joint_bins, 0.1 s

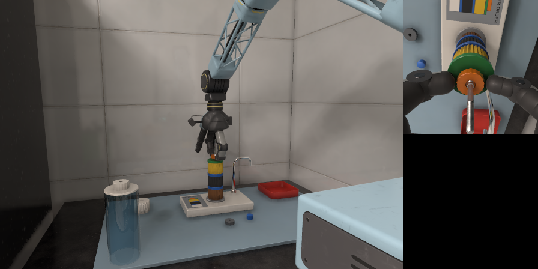R joints -3 48 -1 81 1 52 4, 844 27 198, 0 0 -100, 100 -6 0, 35, tips 0 -31 158, 30 125 157, 0 28 160, -30 125 157. Torso joints 604. Camera -33 414 415, 93 -35 -13, -36 -93 -1

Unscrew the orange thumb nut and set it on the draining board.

128 128 129 129 127 128 125 43 128 128 128 128 128 128 128 128 128 128 128 128 128
